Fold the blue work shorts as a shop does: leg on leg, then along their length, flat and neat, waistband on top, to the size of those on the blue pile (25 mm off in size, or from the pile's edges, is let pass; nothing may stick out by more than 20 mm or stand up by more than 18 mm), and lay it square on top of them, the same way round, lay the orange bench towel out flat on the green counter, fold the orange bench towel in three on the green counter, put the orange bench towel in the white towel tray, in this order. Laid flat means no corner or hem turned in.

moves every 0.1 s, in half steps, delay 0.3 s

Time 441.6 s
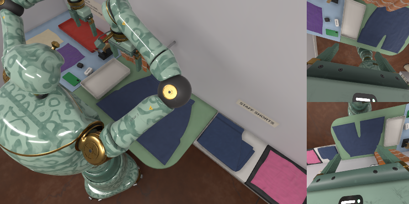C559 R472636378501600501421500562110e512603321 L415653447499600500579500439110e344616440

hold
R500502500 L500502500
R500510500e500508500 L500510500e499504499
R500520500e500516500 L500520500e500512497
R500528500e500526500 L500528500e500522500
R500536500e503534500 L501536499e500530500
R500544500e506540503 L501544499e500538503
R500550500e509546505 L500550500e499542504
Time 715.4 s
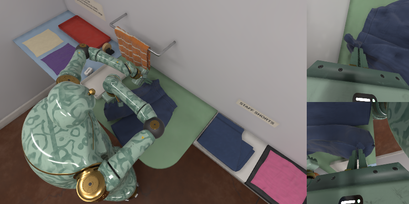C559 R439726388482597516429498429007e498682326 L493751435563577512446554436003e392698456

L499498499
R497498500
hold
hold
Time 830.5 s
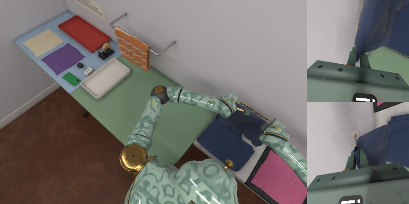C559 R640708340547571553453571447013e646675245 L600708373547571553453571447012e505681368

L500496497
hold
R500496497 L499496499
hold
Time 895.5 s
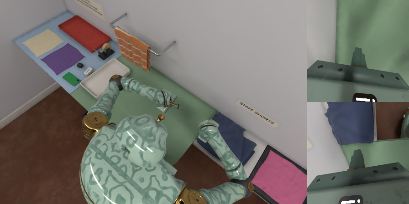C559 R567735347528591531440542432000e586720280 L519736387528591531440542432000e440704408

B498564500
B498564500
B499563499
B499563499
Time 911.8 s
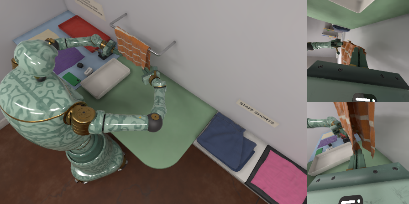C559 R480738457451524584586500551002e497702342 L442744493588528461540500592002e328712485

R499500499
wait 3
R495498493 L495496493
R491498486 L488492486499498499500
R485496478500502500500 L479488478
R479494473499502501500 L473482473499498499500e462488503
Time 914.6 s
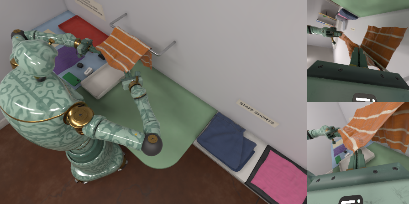C559 R456707427458519589591513540002e495682308 L415707464593519469529514595002e290689480

R493442493499502504500 L494442492494496497500
R493442493499502504500 L494444492494496500500
R494442495500504506500 L495442493494498500500
R496442496500504506500 L495442493494498500500e494470497
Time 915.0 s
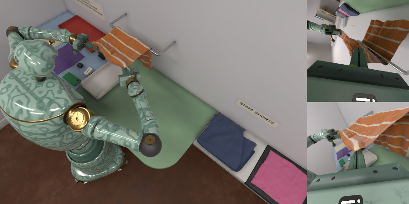C559 R455695425460518590591518537002e494674306 L413695463594517471526518595002e288683479

R496444496499504504500 L494444495494496500500e496470496
R496444496499502504500 L496444496496496499500
R496444496499502504500 L496444496496496499500
R499444499500504503500 L498444496
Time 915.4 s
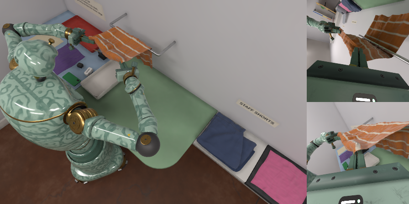C559 R454683424461517591591521535002e491665304 L412683462595517472524522595002e287677478

R499444499499504501500 L498446496497498500500
R497446497499504501500 L498444496497496500500
R497444497499504501500e490484493 L497444497497496500500e503470494
R499444499500504503500e497500497 L499446499499496501500e504470496
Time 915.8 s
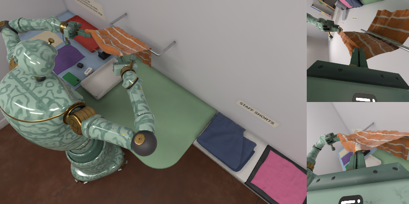C559 R454671424463517591591524532002e488656302 L412671461595516475521524595002e287672478

R501446499499504504500e499498499 L499444499499496501500
R500444497499504504500e497494500 L500444497496496502500
R497444497499504501500e496488502 L497444497497496500500
R499446499499504501500e496486504 L497446497497496500500
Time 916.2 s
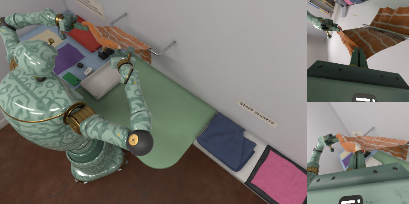C559 R453659424466517592592526529002e486653302 L411659461596517478517526595002e288666477

R499446499499504501500e496486504 L497446497497496500500
R497446497499504501500e496486504 L497446497499496501500
R497444497499504501500e496486507 L497444497499496501500
R497446497499504501500e496484510 L497444494499498501500
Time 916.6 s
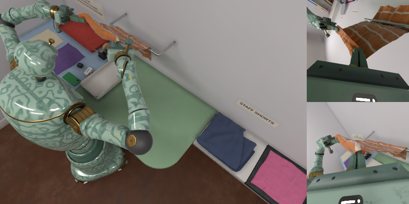C559 R453647423468518593592528526002e485650302 L411647461596518480514528595002e289661477

R497446497499502501500e498484511 L497446494499498501500
R497444494499502501500e496484513 L496446496499496501500
R495446493497502500500e496484513 L496446496497496503500
R494446495497504500500e496484516 L496446496
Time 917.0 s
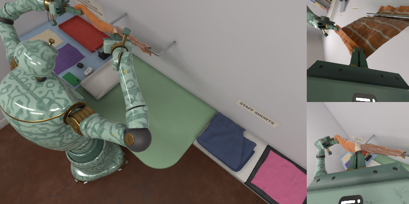C559 R453635423471519594593529523002e484647304 L411635460597519482512529595002e292655476

R496446496497504500500e496482516 L495446493500498503500
R496446496497502500500e497482519 L494446495500496503500
R495446493499502501500e497482519 L494446495
R495446493499504501500e495482520 L495446493499498501500
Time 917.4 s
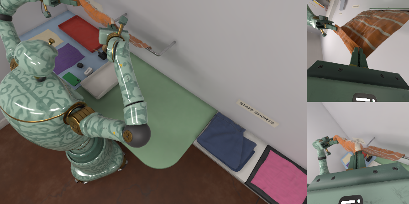C559 R452623422473521594593530520002e484643308 L410623459597520484509531595002e295649474

R494446495497504500500e494480522 L494446495499496501500e522476496
R494448495497502500500e495480523 L494446495499496501500
R494450495499502501500e495482523 L494452495499498501500
R495458493499504501500e495486520 L495458493499498501500e518480495
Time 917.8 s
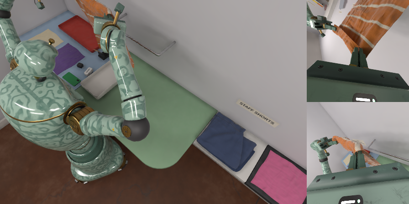C559 R451611421475523594593531517002e483639312 L409611458597522486506531595002e298642472

R497468494e496488516 L497468494e520488499
R497478497e498492511 L497478497499498501500e514492499
R499488499
R499496499500500500500 L499496499
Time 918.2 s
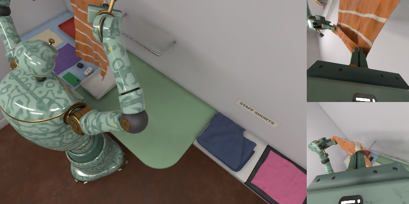C559 R450601419477524594593532515002e482636316 L408601457596524488504532595002e302638471

hold
hold
hold
hold
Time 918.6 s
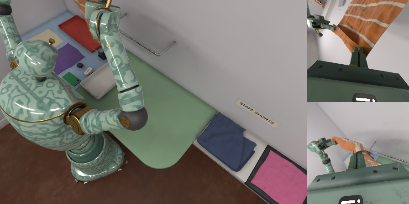C559 R450599419477524594594532515002e482635317 L408599457596524489503533594002e303638471

hold
hold
hold
hold
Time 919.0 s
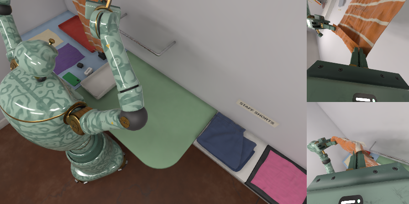C559 R450599419477524594594532515002e482635317 L408599457596524489503533594002e303638471

hold
hold
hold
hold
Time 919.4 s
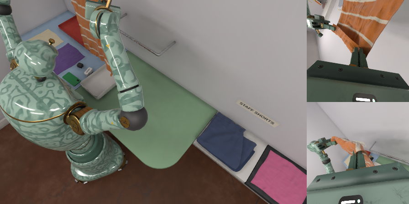C559 R450599419477524594594532515002e482635317 L408599457596524489503533594002e303638471

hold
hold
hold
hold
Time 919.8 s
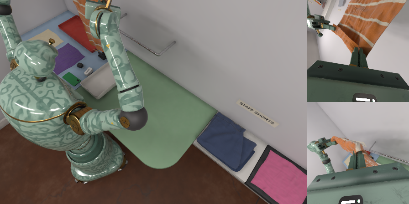C559 R450599419477524594594532515002e482635317 L408599457596524489503533594002e303638471

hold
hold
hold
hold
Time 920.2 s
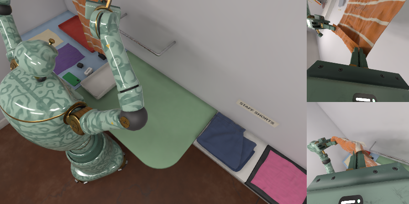C559 R450599419477524594593532515002e482635317 L408599457596524489503533594002e303638471

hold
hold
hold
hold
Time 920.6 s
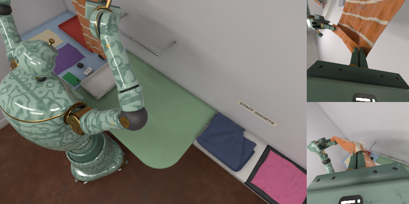C559 R450599419477524594594532515002e482635317 L408599457596524489503533594002e303638471

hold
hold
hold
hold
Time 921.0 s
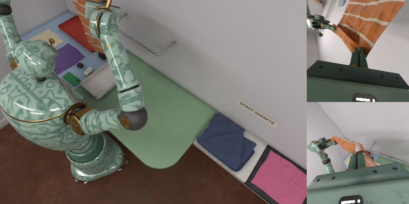C559 R450599419477524594594532515002e482635317 L408599457596524489503533594002e303638471

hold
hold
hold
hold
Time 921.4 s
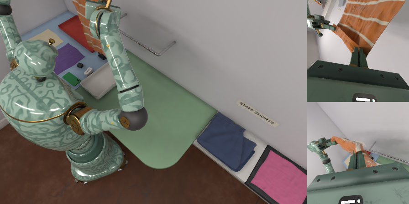C559 R450599419477524594594532515002e482635317 L408599457596524489503533594002e303638471

B500498500
B499493500
B497487500
B496482500
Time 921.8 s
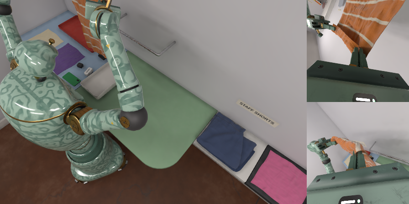C559 R450599419477524594594532515002e482635317 L408599457596524489503533594002e303638471

R503498494 B496477500
B495472499
B493467499
B492463500
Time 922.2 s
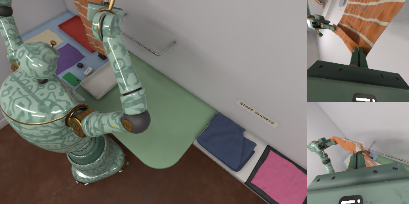C559 R454599414477524594594532515002e487635311 L412599452596524489503533594002e308638465

B492459500
B492456499
B491453499
B491451500
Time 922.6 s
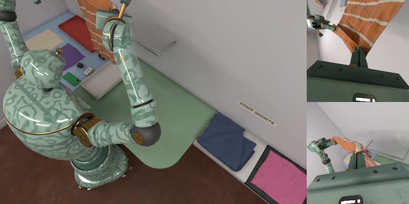C559 R463599403477524594594532515002e497635298 L421599440596524488503533594002e319638453

B490450500
B490449499
B490448499
B490449500
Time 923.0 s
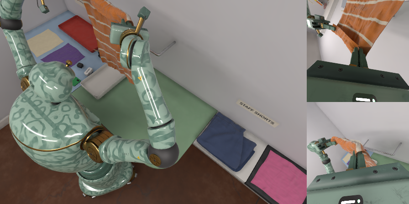C559 R477599386477524594594532515002e510635282 L435599423596524488503533594002e332638436

B490450500
B491452499
B491454499
B492457500
